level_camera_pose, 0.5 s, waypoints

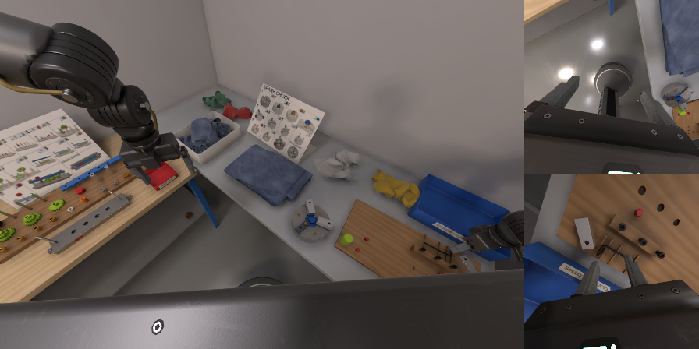R 718 663 164, 0 100 0, -99 0 -17, 45. L -259 392 293, 0 100 0, 96 0 28, 110. Base. Camera 761, 0 80 60, 100 0 0
R680666291500600500401500483045 L435598323500600500596500528110 B500500500

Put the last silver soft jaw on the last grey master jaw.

R692671281500600500400500495045
